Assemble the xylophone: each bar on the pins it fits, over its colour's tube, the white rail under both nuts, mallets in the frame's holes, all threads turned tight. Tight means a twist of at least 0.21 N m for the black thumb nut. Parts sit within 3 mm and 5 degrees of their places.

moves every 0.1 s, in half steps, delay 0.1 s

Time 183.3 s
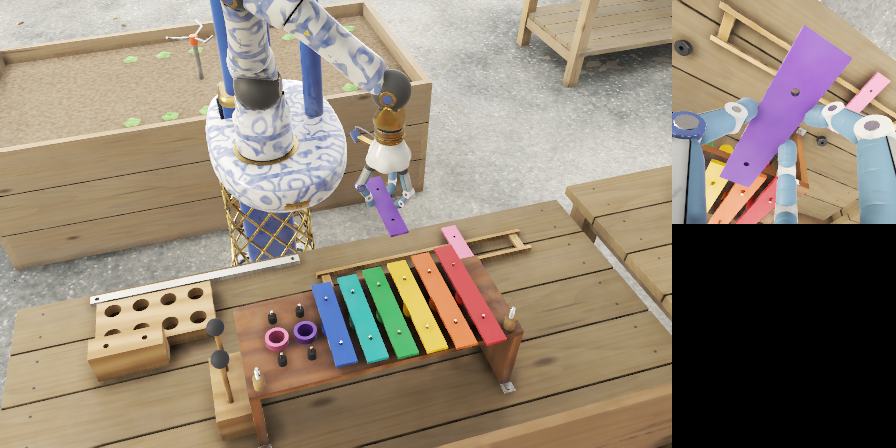C542 R518701493500600499596500528042t500466647i521516645m480516645e453596519

R442494392
R442500392
R442500392
R440500393
R442500392496502502500
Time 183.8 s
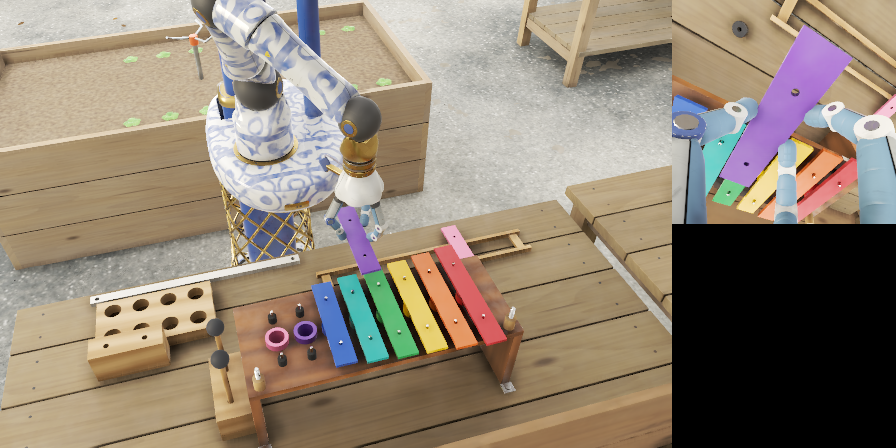C542 R502699465500600499596500527041t500466647i521516645m480516645e444601511

R442498392
R442498394
R442498392
R442502394e484552454
R451516410496500502500e488552457
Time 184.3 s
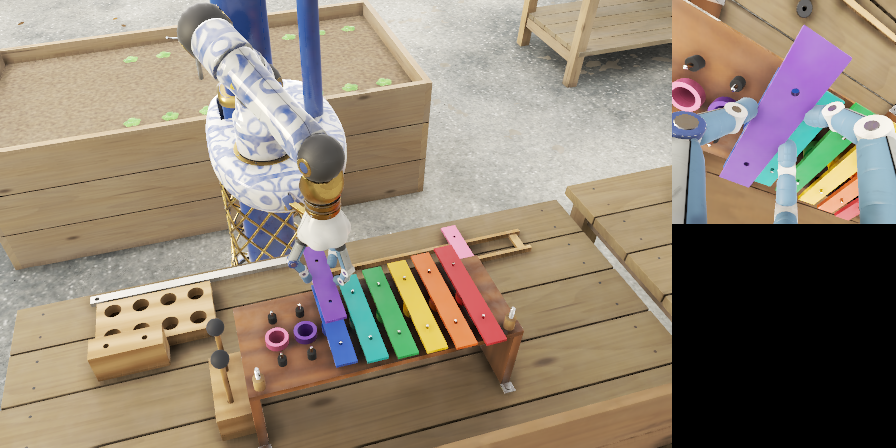C542 R486699437499600499596501527041t500466647i521516644m480516645e438611500

R463530431
R480538461
R493540484
R501526497
hold
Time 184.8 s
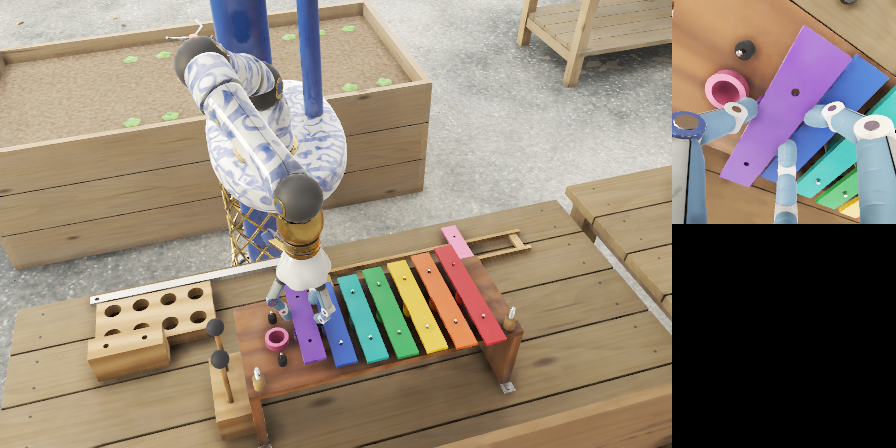C542 R479707425499600498596502527041t500466647i521516644m480516645e436622492

R501500502
hold
hold
R500502500496500500500
R501506502493500499500
R501508502
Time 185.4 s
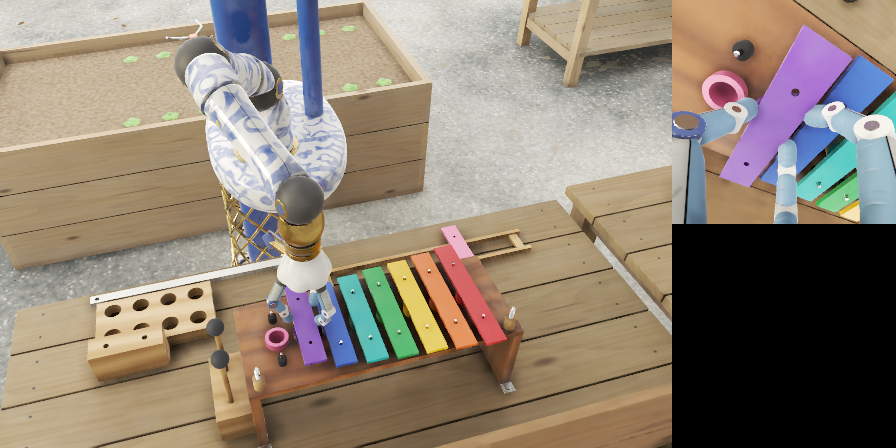C542 R479708425499600496596502527041t500466647i521516644m480516645e436622492

R502508499
R502508499
R500508500
R500508500
R500508500
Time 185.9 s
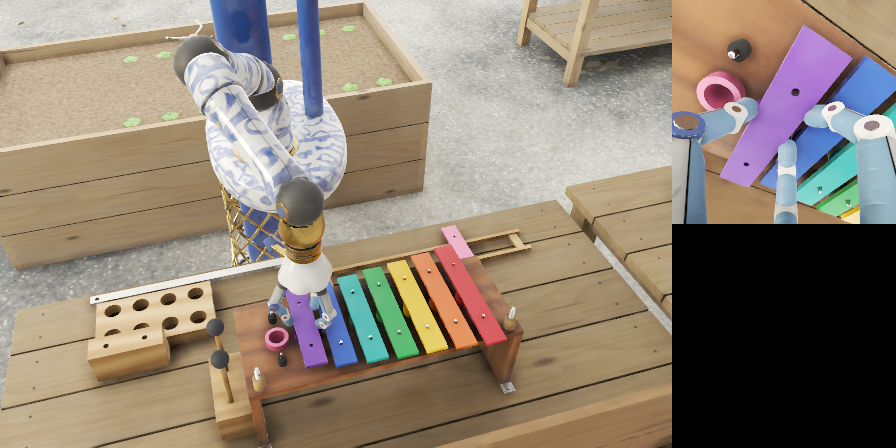C542 R480711425499600494596502527041t500466647i521516644m480516645e436622492

R500508500
R500508500
hold
R501502502
hold
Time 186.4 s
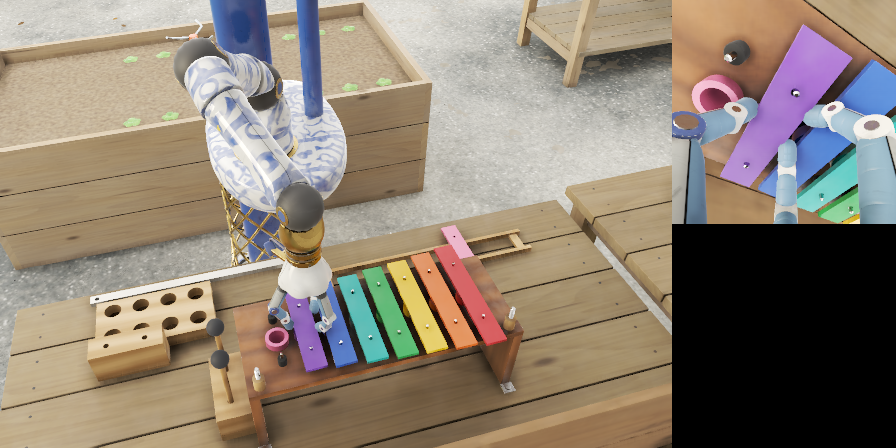C542 R480713424499600494596502527041t500466647i521515644m480515645e436622491

hold
hold
Rt500509498i497496499m503495498
Rt500503499i499499499m501498499
Rt500499500i501500500m499500500
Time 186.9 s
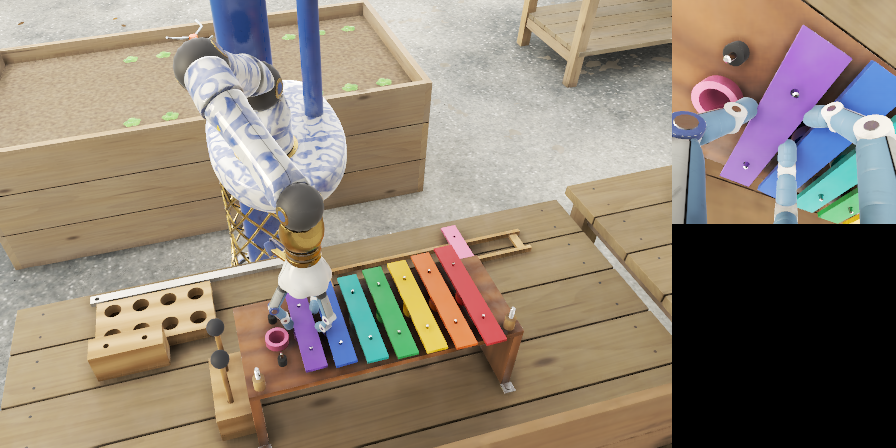C542 R480713425499600494596502527041t500466647i521515644m480515645e436622491

Rt500499500i502501500m499501500
Rt500499500m498501501
Rt500498500i503502501m497502501
Rt500498499i504503501m496502500
Ri505503501m496503500
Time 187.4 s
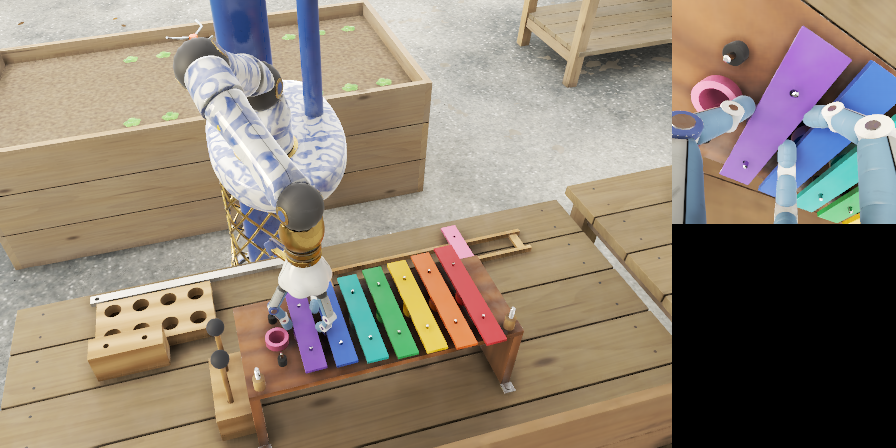C542 R480713425499600494596502527044t500463647i521515644m479516645e436622491

Rt500500499i506503501m496503500
Rt500502500i506503501m496503500
R500498500i506504502
R501482502i506504502m497503501
R503460503t500498500i510505502m493504501
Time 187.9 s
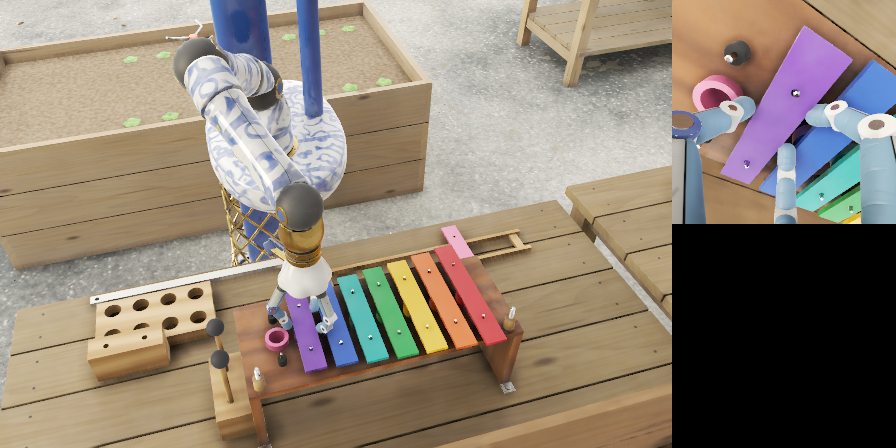C542 R479712425499600494596502527049t500464646i524517644m475518645e436622491

R511438510t500496500i513506501m491504501
R521432523i507502501m493501501
R544452546i503500501
R565478568i499498501m498499501
R579498579503500501500e525472522
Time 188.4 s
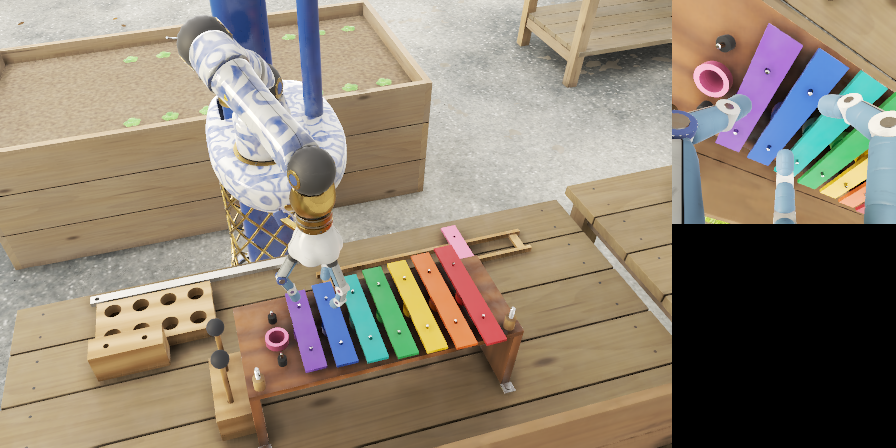C542 R486699432499600494596502527065t500460646i535521646m466521646e438615497

R581506584e527478517
R582508586
R583508588502500499500
R582508586504500498500
R584508585
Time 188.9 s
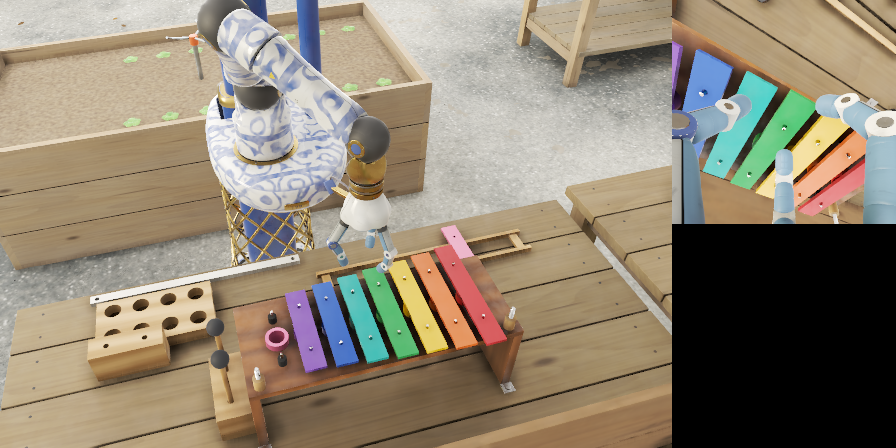C542 R508701454499600495596503526064t500460646i534520647m466520647e447608502

R584508585
R581508584502500499500
R571508576
R561508563504500498500
R544508544e524510496
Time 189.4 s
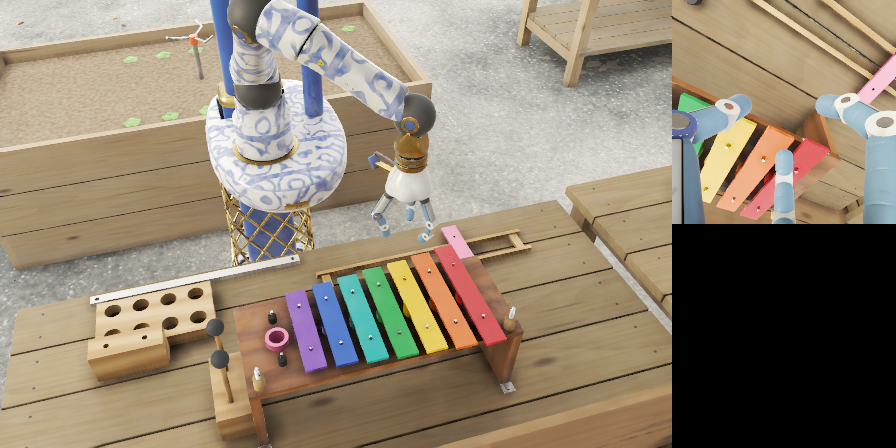C542 R529703475499600496596502526064t500460646i534520647m466520647e459606506

R532510534
R537520538
R552536554502500499500
R562554562
R564566566502500499500
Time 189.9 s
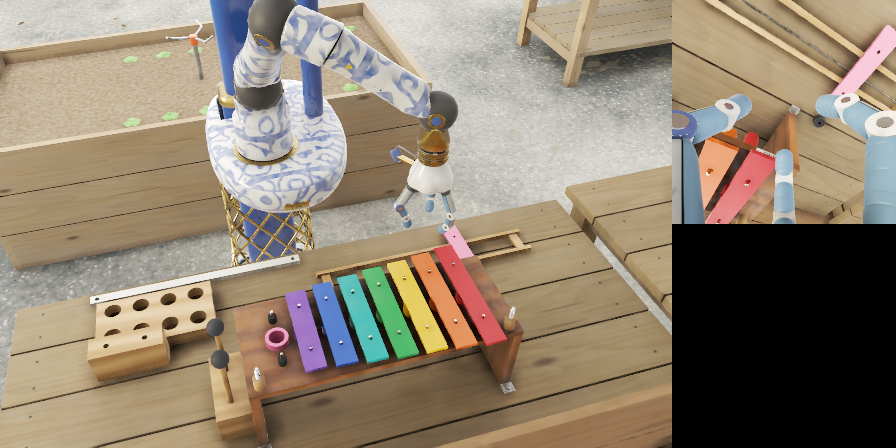C542 R541709487499600498596501526064t500460646i534520647m466520647e468609505

R562574567
R561580563
R560584561502498499500
R557586560
R556582556501500497500e567560503
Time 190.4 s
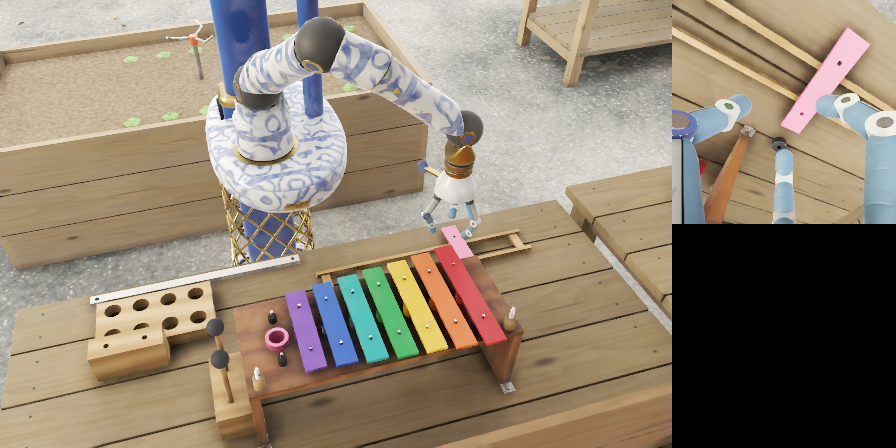C542 R557730504499600499596501527064t500460646i534520647m466520647e487620504

R552576554
R540560541501500497500
R526540528
R512518512
R503504503
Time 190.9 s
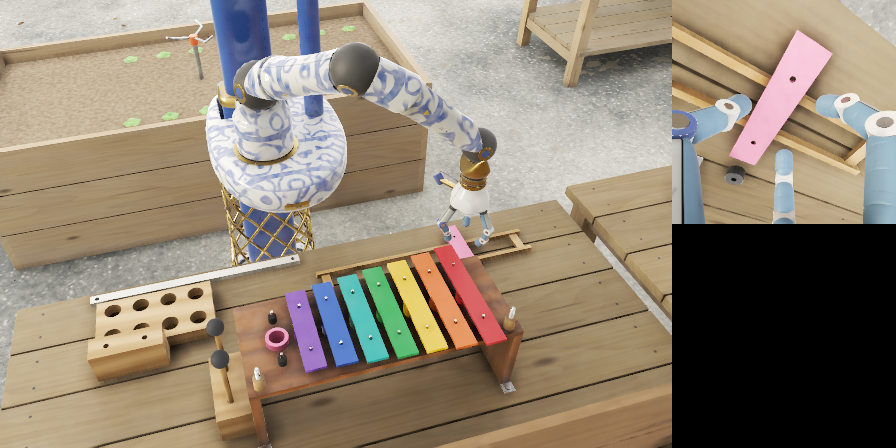C542 R567746515499600500596501527064t500460646i534520647m466520647e502634507

hold
hold
hold
R499518498
R500536496
R501542497
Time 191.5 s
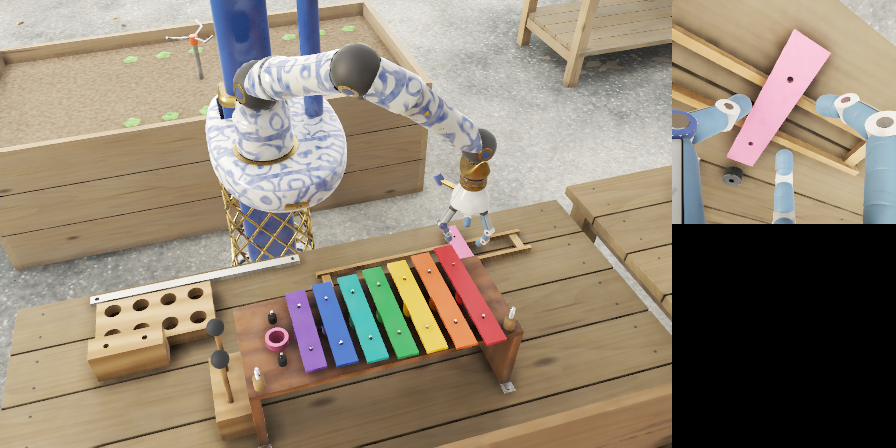C542 R568747515500600500596500527064t500460646i534520647m466520647e503635507

R500536500
R498522501
hold
Rm498500500
Rt500503500i497498500m502498500
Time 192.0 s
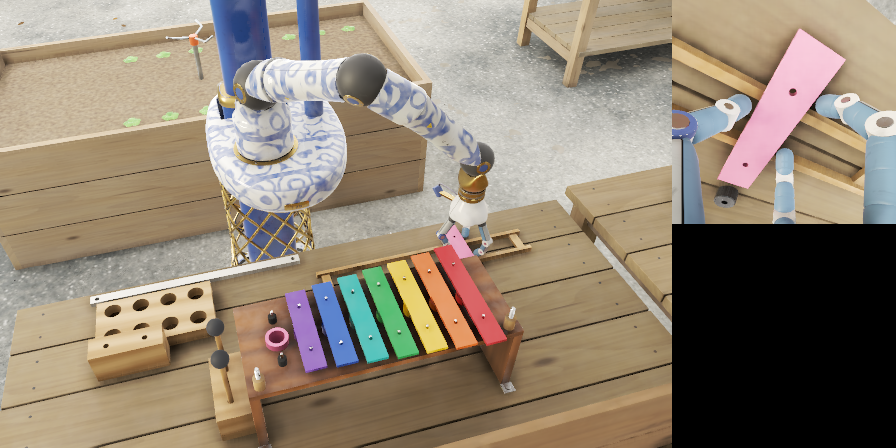C542 R568755515500600500596500527063t500460646i534520647m467520646e505639506

Rt500508500i493495500m507495500
Rt500512500i489494500m510494500
Rt500512500i489494500m510494500
Rt500501499i498499499m501499499
Rt500504497i496495497m504495497
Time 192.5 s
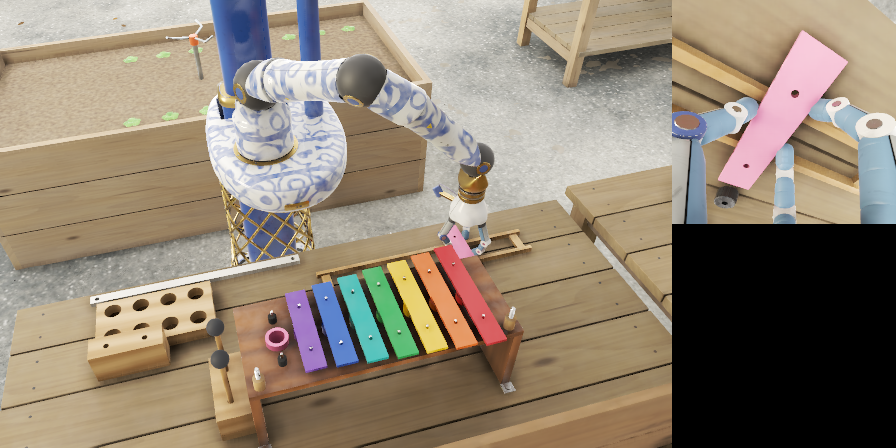C542 R568755514500600500596500527048t500467647i526517647m474517647e505639506

Rt500509496i492492495m508492495
Rt500511497i491492496m509492496
Rt500512497i492492497
Rt500511497i491493497m508494497
hold
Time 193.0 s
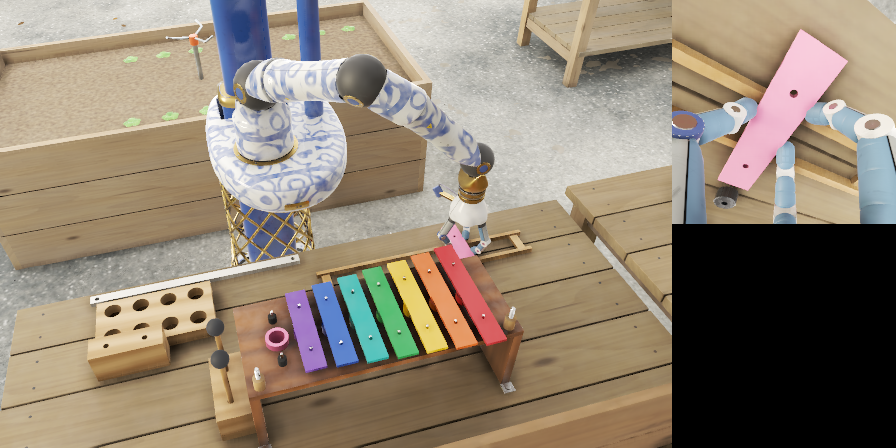C542 R568755514500600500596500527044t500466646i523515645m477515645e505639506

hold
R499478498
R499454498i495493497m504493498
R493428494
R487412490
R481396482
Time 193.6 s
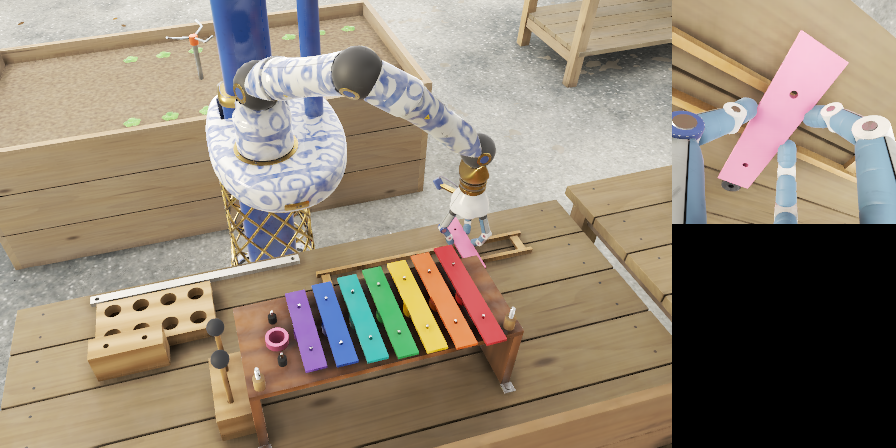C542 R567747514500600500596500527041t500466646i520515645m480515644e502634507

R473388475e442438497
R467384471i497492498m503492498e436440500
R464386468e436442504
R458394460499500503500e435446507
R447408449
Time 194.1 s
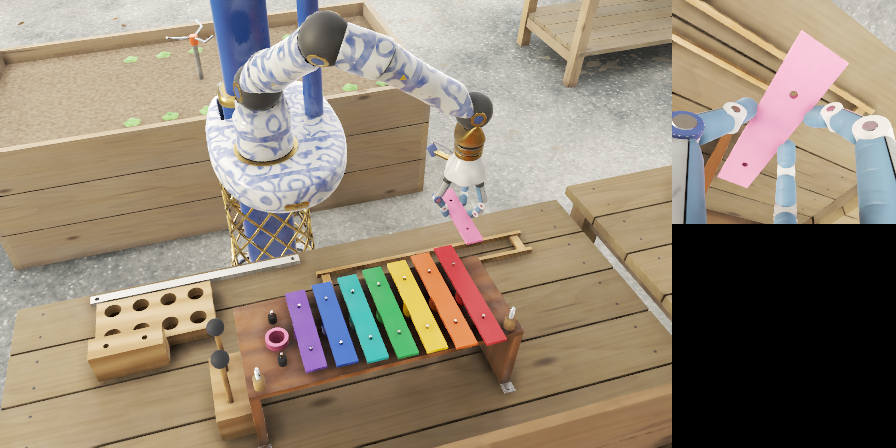C542 R560718508501600500596500527041t500466646i520515645m480515645e487617507

R431434434
R419460424i498491498m503492498
R412478419
R411484417498500501500
R411488417
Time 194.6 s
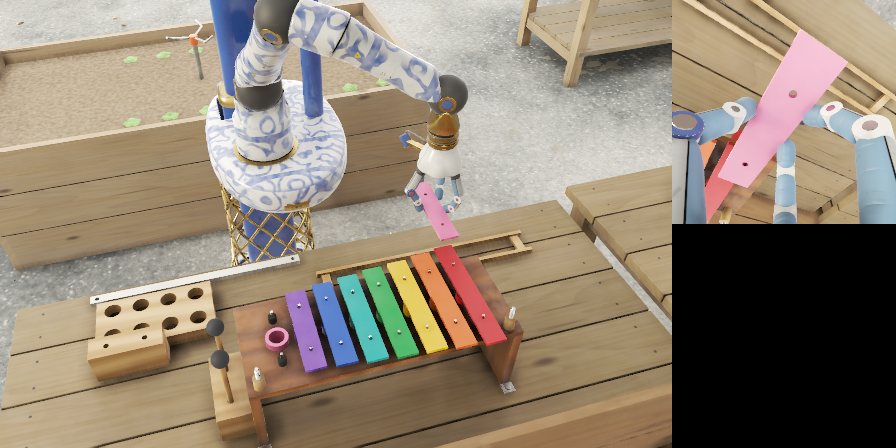C542 R542703490500600499596500527041t500465647i521514645m480514645e468607508

R411488417e437494491
R411488417i494495498m505495498e441498489
R410488415e444500492
R411488417e449502494
R411488417496500502500e453506492
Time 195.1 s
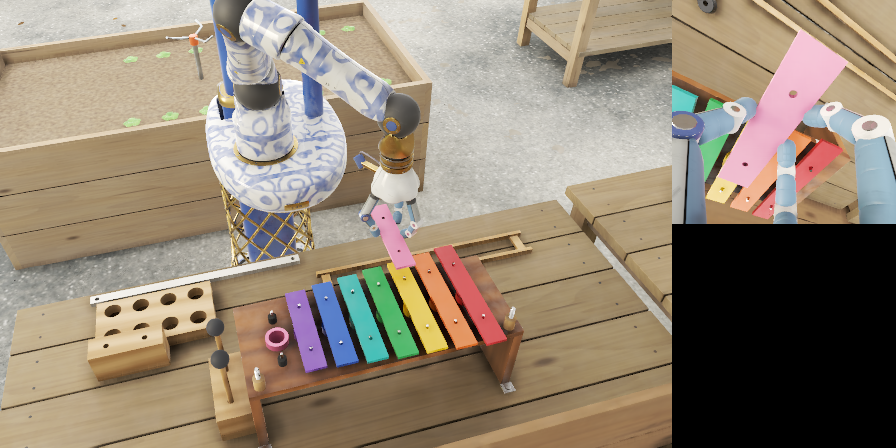C542 R518699468500600499596500527041t500465647i520515645m480515645e452605506

R411488417i496493497m504494497
R412488419
R412488419
R411488417
R411488417
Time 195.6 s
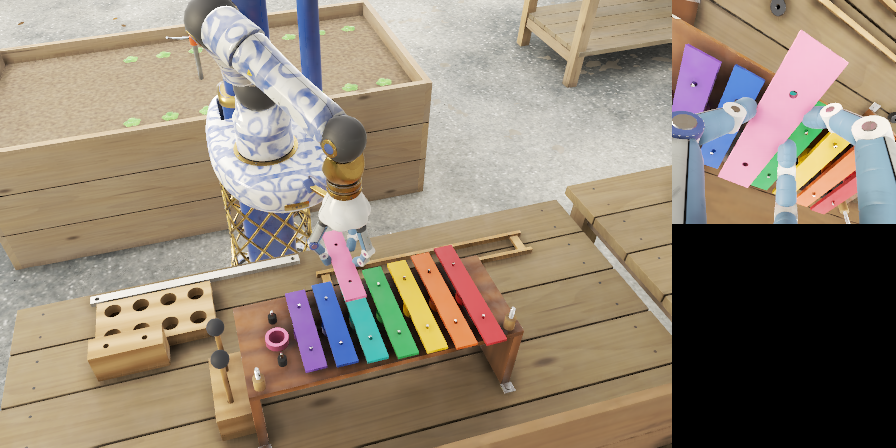C542 R495696447500600498596501527040t500466647i519515644m481515644e440608503

R413490416
R416496419
R422506427496500502500i497492498m503493498e474536472
R443532446e479536472
R464558468e487534475
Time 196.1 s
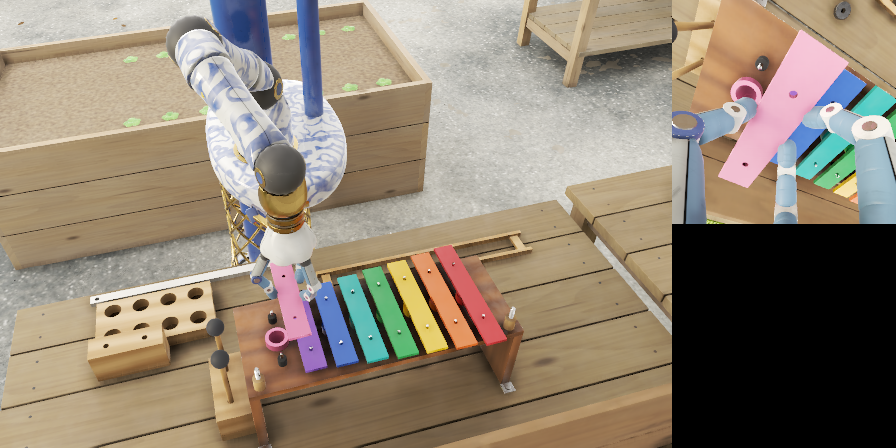C542 R472695426500600497596501527040t500465647i520515644m481515644e432616497

R485562487e494526481
R497548497
R500524500
hold
R503500501
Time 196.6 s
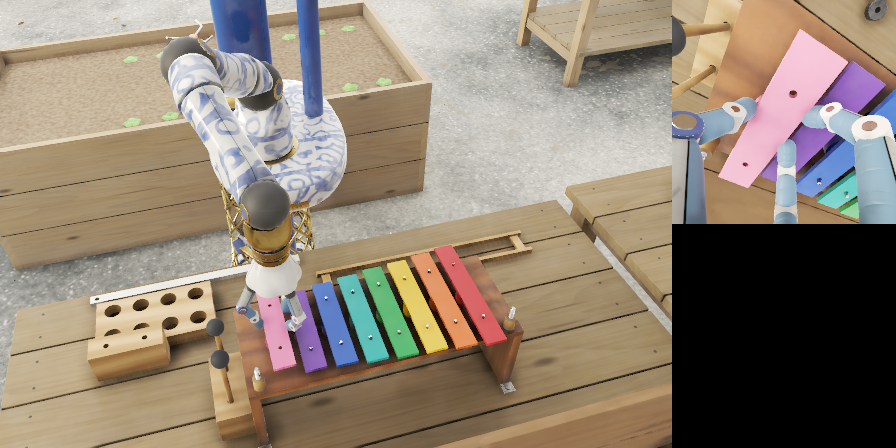C542 R467708421499600496596502527040t500465647i520514644m481514644e430622493

hold
hold
hold
R498502501499502503500
R498506501497502503500
R501510502
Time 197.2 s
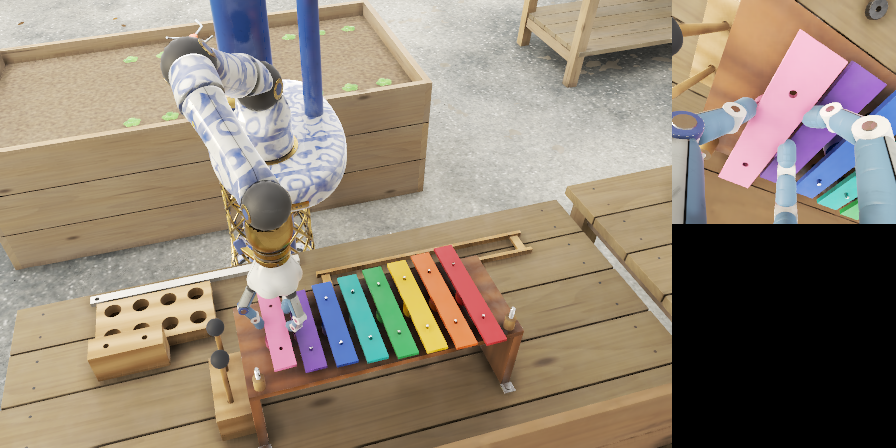C542 R467708421498600496596503527040t500465647i520514644m481514644e430622493

R501510502i498491498
R500510500
R500510500i495494498m504494498
R500510500
R500510500
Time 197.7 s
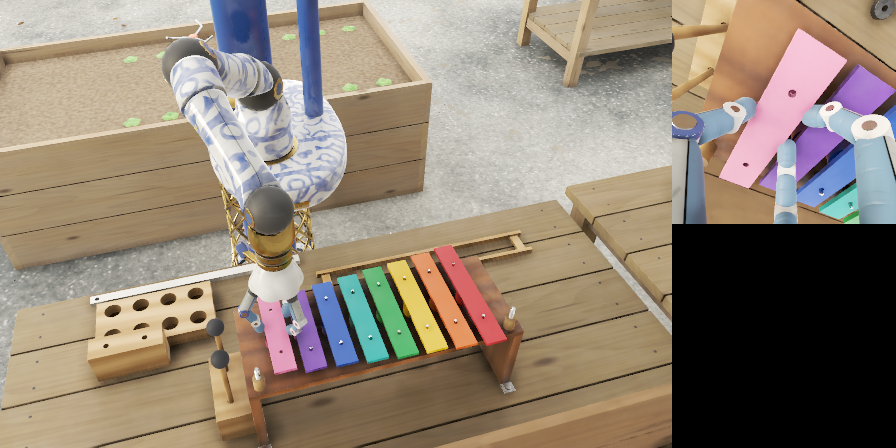C542 R467711421497600495596504526040t500465647i520514645m481514644e430623492

R500508500
hold
hold
hold
hold
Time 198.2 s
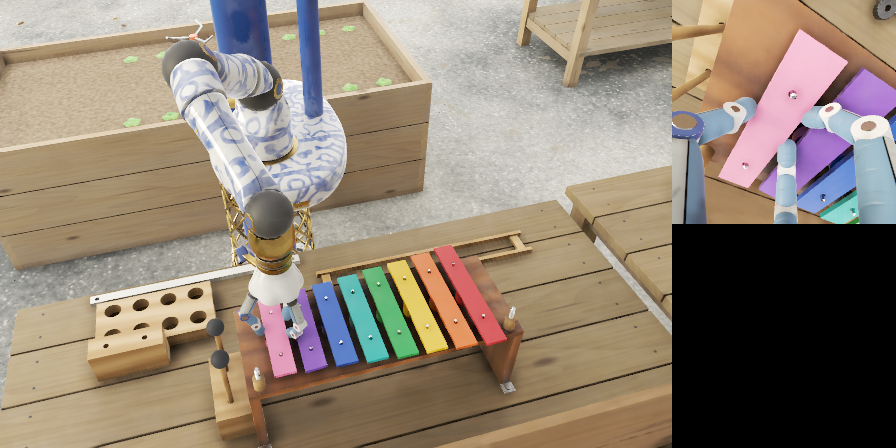C542 R467713421498600495596504526040t500465647i519514644m481515644e430623492

Rt500511497i497495498m502495498
Rt500506498i503499500m497498500
Rt500501500i509502502m491502502
R501500502t500499500i512504502m489503502
Ri513504502m489503502
Ri513505503m490503502
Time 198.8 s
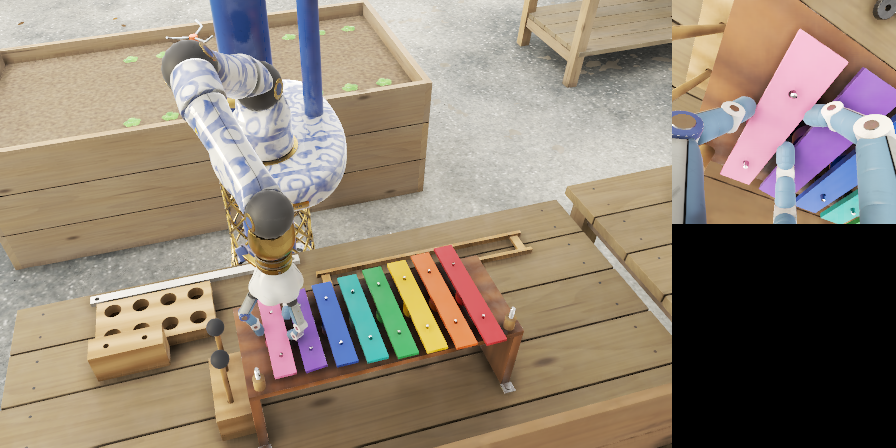C542 R467713421498600495596504526046t500464647i522515645m475516645e430623492

Ri512505503m492504502
Ri511505502
R503490501504500498500i511506502
R503470501509500496500i511506502m496504501
R502454499509500496500i508506501m498504500
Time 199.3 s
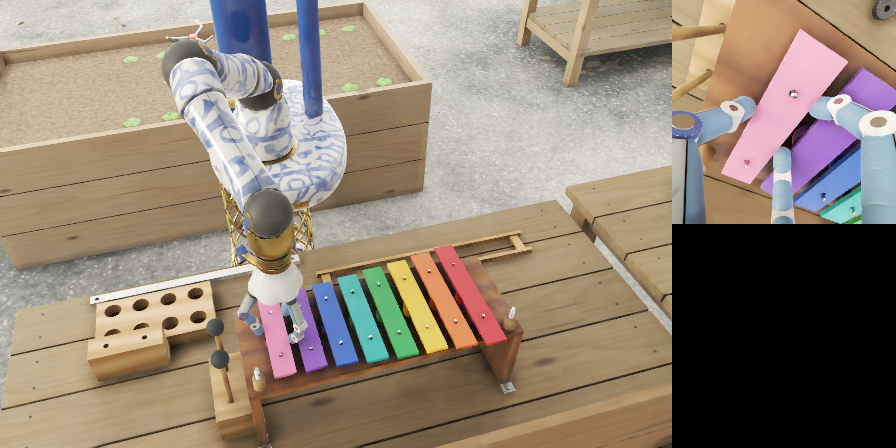C542 R467712421498600496596503526057t500464647i532516646m467517647e430623492

R500448500i500502500m501501500
R500460500i494498499m504499499
R500480500i493497499m504498499
hold
hold
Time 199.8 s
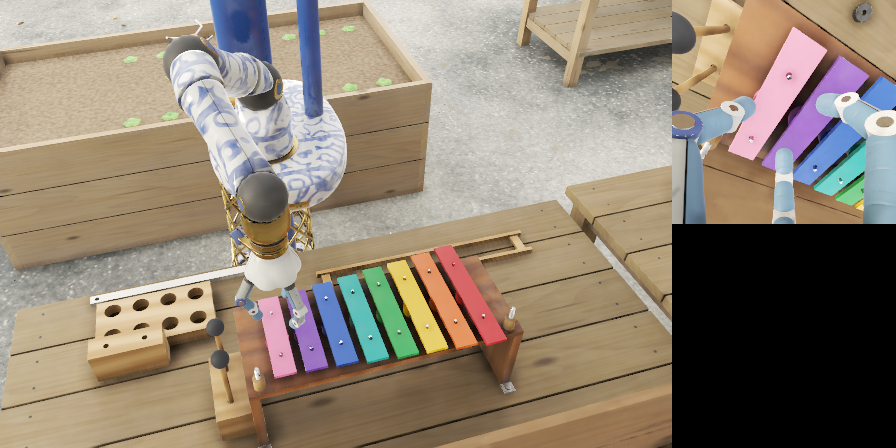C542 R467702422500600500596500526060t500464647i534519647m468519647e431622493

hold
B502503500
B507511500
B515522500
B523533501
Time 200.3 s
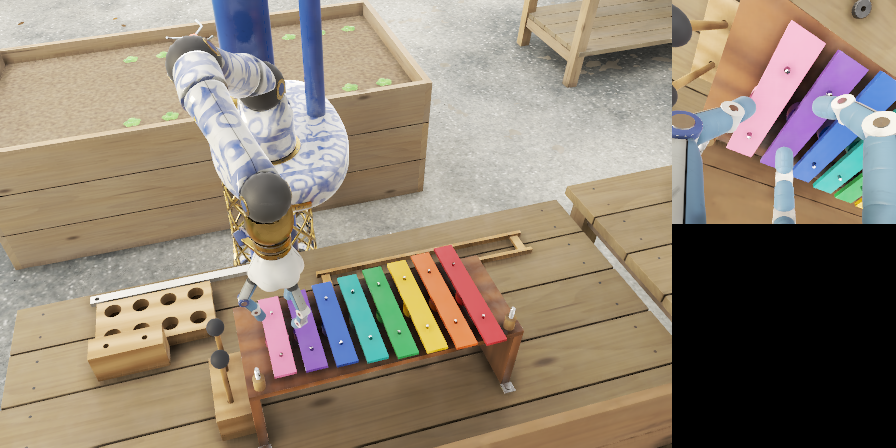C542 R470702421500600500597500526057t500464647i532518647m469519646e433622492

B529542501
B533548501
B535552501
B536552501
B534549501
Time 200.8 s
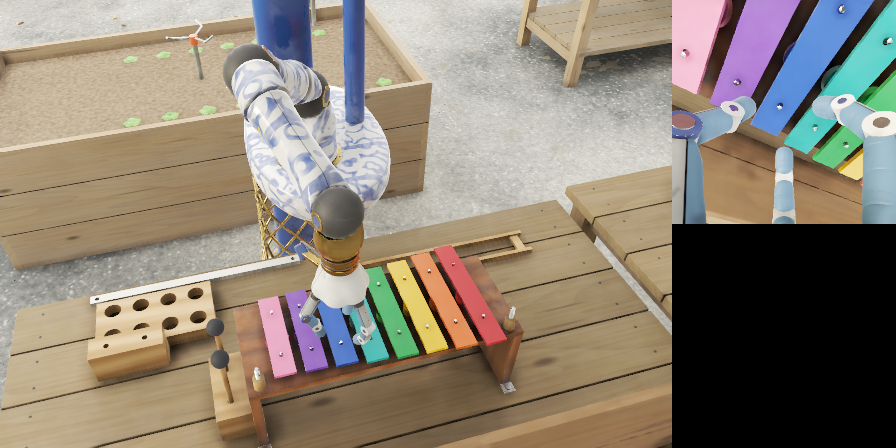C542 R498702411500600500596500527057t500464647i532518647m469519646e458622483

B530544501
B524536501
B518526500
B510514500
hold
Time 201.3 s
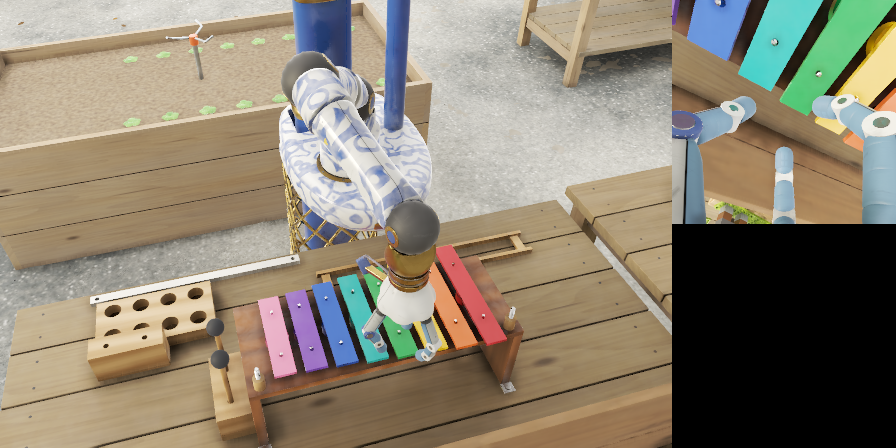C542 R521702403500600500596500527057t500464647i532518647m469519646e483622475

R496498502
hold
hold
hold
hold
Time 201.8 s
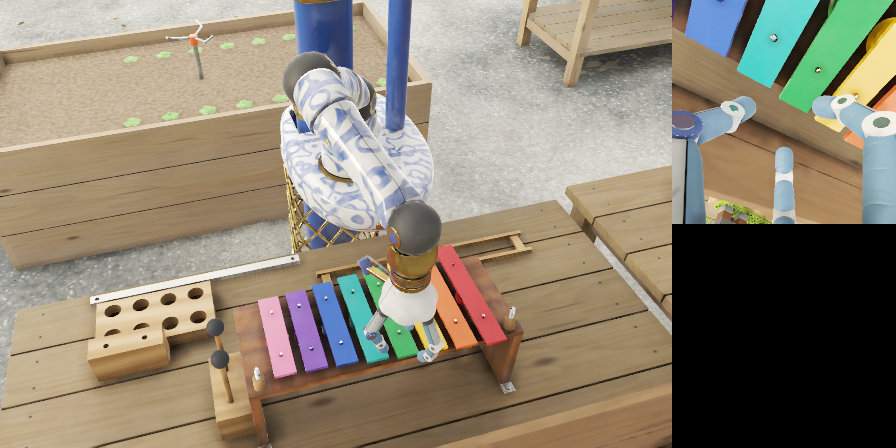C542 R521702403500600500596500527057t500464647i532518647m469519646e484622474

R484500514500506500500t500503500i497499500m502499500
R465500529500514500500t500505500i496498500m504497500
R438498547500524500500t500501500i499499500m501499500
R422500561500532500500t500504499i495497499m505497499
R410500568500536500500t500501500i498499500m501499500
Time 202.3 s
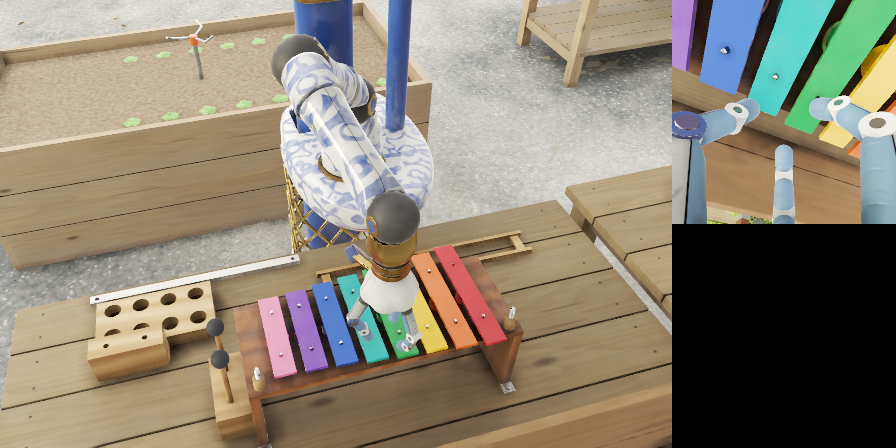C542 R512702410500600500599500515051t500467647i529517647m471517646e479617480

R405500573502538499500t500503499i496498499m503498499
R404500575502540499500t500506499i493496498m507496498
R406500574503540501500t500499500i501500500m500500501
R405498573503538501500t500498501m498501501e478466569
R405500573502538499500
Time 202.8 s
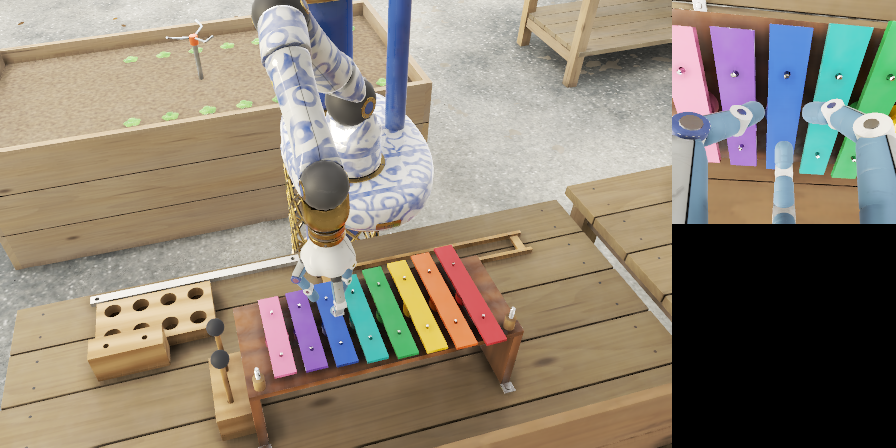C542 R487702430500600499598500479042t500471646i524514646m475514646e471603499

R405500573500538500500
R405500573501538502500
R407504572503538501500
R405510573502538499500
R409522571502536499500
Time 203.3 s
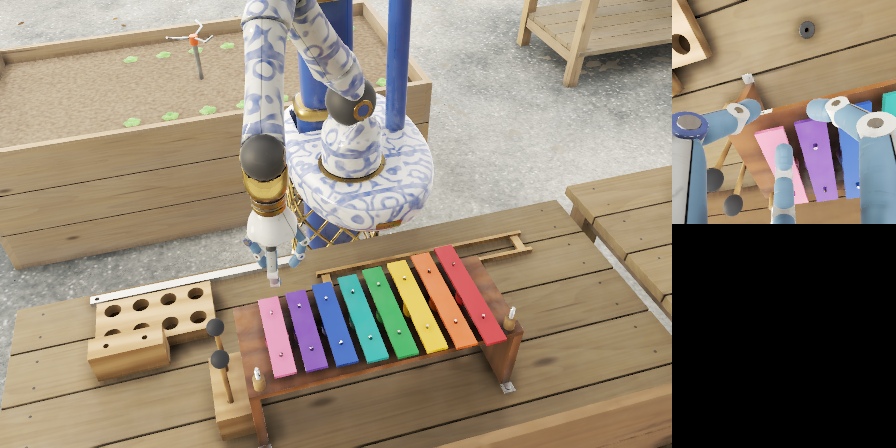C542 R462703449500600500585500447047t500469647i527515646m473516646e469596516

R413536569503536501500
R415550566501534502500
R418558562501534502500e460516513
R418560562501534502500
R420562562500532500500
